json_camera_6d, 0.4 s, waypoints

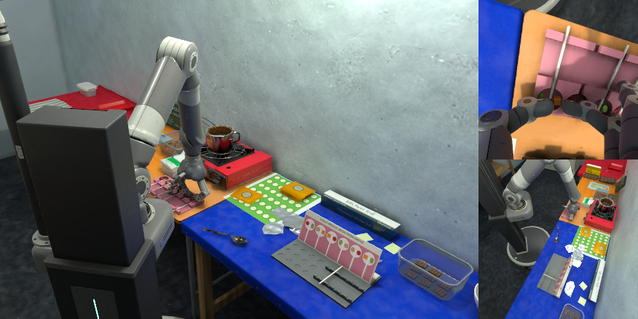R -188 151 1652, -6 86 51, -80 -34 49, 11, tips 0 -19 158, 30 99 175, 0 15 160, -30 98 175. Base. Camera 917, -1 -89 -46
{"arm": {"position": [-0.188, 0.151, 1.652], "rotation": [-0.591, 0.380, -0.711, -0.805, -0.339, 0.488], "gripper": 0.011, "thumb": [0.000, -0.019, 0.158], "index": [0.030, 0.099, 0.175], "middle": [0.000, 0.015, 0.160], "ring": [-0.030, 0.098, 0.175]}, "base": [0.000, 0.000, 0.000]}

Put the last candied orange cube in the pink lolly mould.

{"arm": {"position": [-0.188, 0.152, 1.652], "rotation": [-0.592, 0.377, -0.713, -0.804, -0.332, 0.493], "gripper": 0.018, "thumb": [0.000, -0.022, 0.158], "index": [0.030, 0.121, 0.160], "middle": [0.000, 0.019, 0.160], "ring": [-0.030, 0.119, 0.161]}, "base": [0.000, 0.000, 0.000]}
